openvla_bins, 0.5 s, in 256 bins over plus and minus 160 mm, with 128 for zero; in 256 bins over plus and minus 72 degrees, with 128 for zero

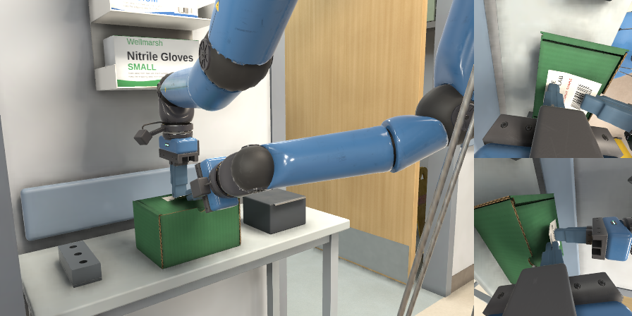R -89 75 812, -52 26 81, -24 -96 15, 0. L -129 75 866, 1 98 19, 58 15 -80, 0. Base. Camera 333, -3 -99 -16

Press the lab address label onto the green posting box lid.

138 122 114 128 128 128 42 128 127 128 128 128 128 0 128 128 128
